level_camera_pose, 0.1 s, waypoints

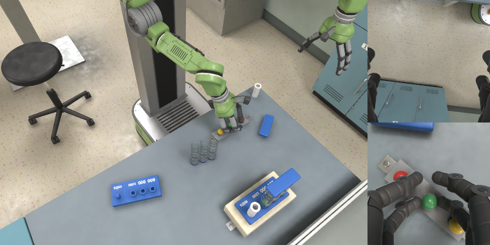R 184 831 548, 43 89 -12, -25 0 -97, 10, tips 18 -14 146, 18 12 146, -18 18 147, -18 -17 147. L 470 661 705, 0 100 -4, -64 3 76, 126, tips 18 74 147, 18 -74 147, -18 -74 147, -18 74 147. Camera 867, 0 83 56, 100 0 0
R546708387543589488475500403010t500500500i500500500m500500500r500500500 L618665426500600496436503576126t500500500i500500500m500500500r500500500

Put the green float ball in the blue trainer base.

R546708387544589488475500403016t500498501i500504501m500497500r500502500
